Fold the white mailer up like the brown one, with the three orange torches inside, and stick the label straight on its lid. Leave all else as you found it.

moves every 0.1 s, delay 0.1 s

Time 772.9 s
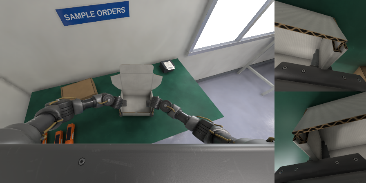C556 R531706355500591542400500500010e584633282 L466706354500591541400500499010e410617302 E500557

R497518501500499500505 L500517501501500500505
hold
hold
hold
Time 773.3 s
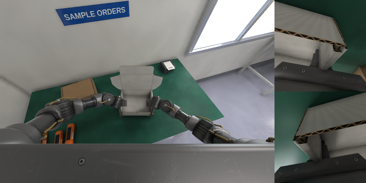C556 R531705354500591542400501499012e584633282 L466706354500591540400500499015e410617302 E500557

R498516502
hold
hold
hold
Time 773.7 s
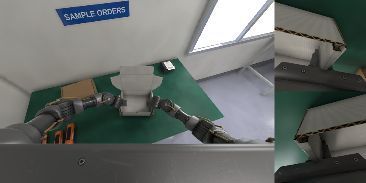C556 R531706354499592540400499498015e584633281 L467706353501592539400501499015e410617301 E500557

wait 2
R499510503 L498510503
R499505503 L498505503
R499499503 L498499503
R499495503 L498495503
R499495502 L499495503
